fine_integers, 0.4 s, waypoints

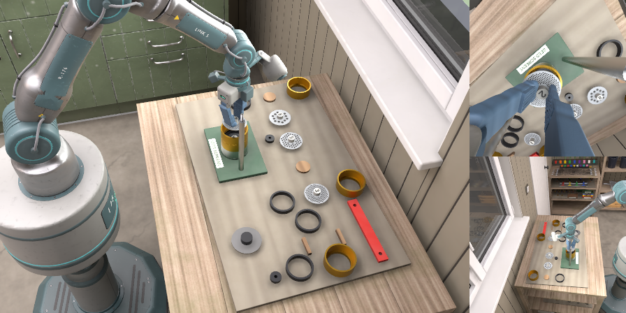R 543 170 158, 0 1 -100, 69 73 1, 19. Base. Camera 492 -837 1182, 3 64 -77, 100 -4 0
54319,17002,15792,-11608,-29150,-141,1859,0,0,0

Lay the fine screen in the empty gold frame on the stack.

54152,16845,14658,-11764,-29174,-191,900,34,91,-1
